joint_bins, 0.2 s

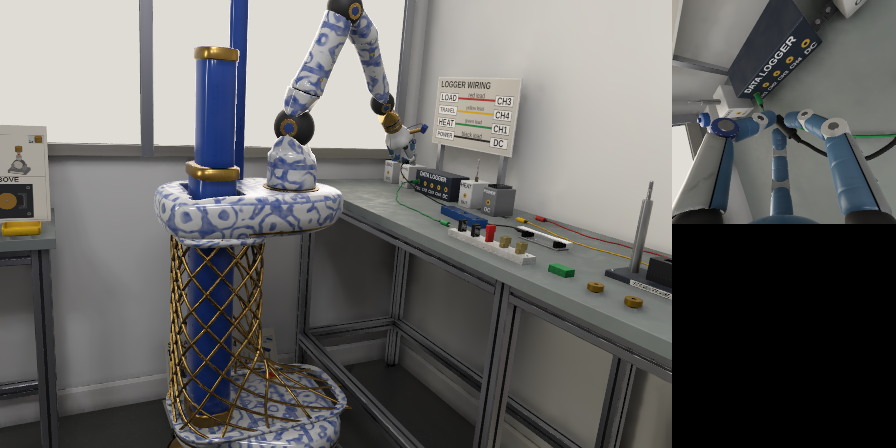R joints 39 16 52 135 21 -8 145, 524 111 981, 64 25 -73, -69 -25 -68, 13, tips 0 -19 147, 11 2 144, -13 0 144. Torso joints 525. Base. Camera -533 -1438 1190, 45 86 -23, 89 -44 7

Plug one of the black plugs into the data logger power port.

97 118 97 141 148 111 139 0 128 128 128 128 128 128 128 128 128 128 128 128 128
